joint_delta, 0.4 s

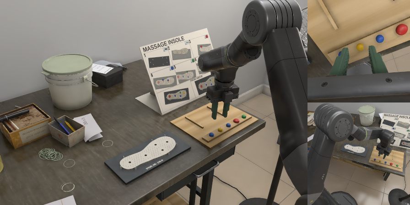R joints 7 55 64 0 61 -4, 661 -140 832, 0 0 -100, -5 -100 0, 36. Torso joints 405. Base. Camera -170 473 1473, 80 -33 -51, -38 -93 0

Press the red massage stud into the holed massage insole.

R567545424498532263500 B500500500
